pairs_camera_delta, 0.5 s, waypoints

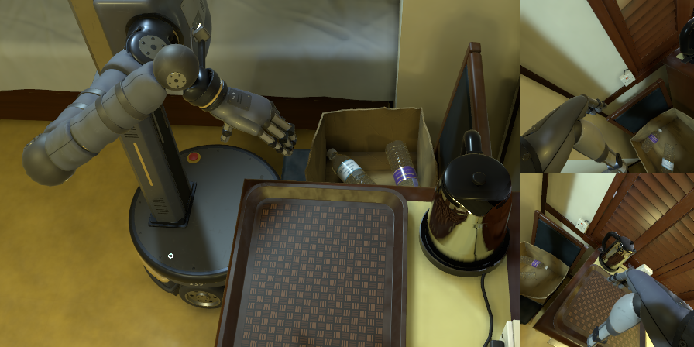R -6 -64 1271, 11 57 81, 99 4 -16, 96, tips 15 -12 123, 21 106 124, 4 106 125, -13 107 122, -28 104 102. L 252 -405 1462, 11 58 81, -98 -4 17, 96, tips 15 12 123, 21 -106 124, 4 -106 125, -13 -107 122, -28 -104 102. Camera 2189, -11 -58 -81

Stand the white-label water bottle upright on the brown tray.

R: position x=+156 y=-28 z=+106 rotation rx=+15.3 ry=-6.8 rz=-18.5 | L: position x=+0 y=+0 z=+0
